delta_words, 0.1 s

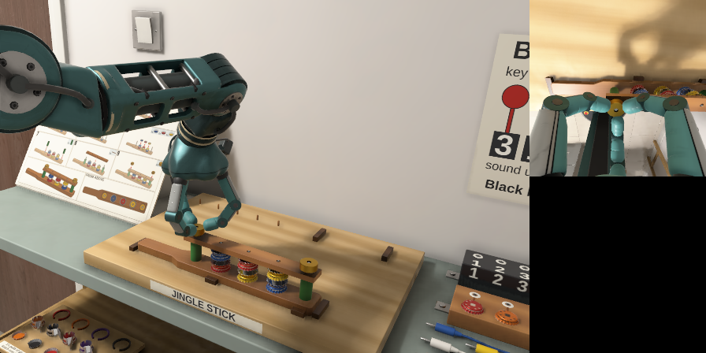R -89 323 655, 5 100 -7, 57 -8 -82, 20, tips 0 -20 136, 15 8 135, -16 9 137. Base. Camera 414, 2 33 95, 100 -5 0

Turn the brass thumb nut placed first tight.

R left 1 up 5 away 1 tipaway 0 open 4t500497500i502501500m497502500
